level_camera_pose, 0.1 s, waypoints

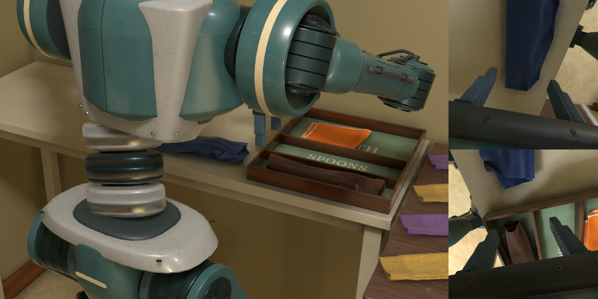R 100 637 1294, 3 100 -2, 43 0 90, 77. L -125 637 1391, -2 100 0, -44 -1 -90, 77. Base. Camera 719, 0 46 89, 100 -1 0
R525659574503600498543500590077 L469659598498600500456499410077 B500500500

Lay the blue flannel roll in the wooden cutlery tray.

R519661578505600498543499590077 L462661601496600501456499410077
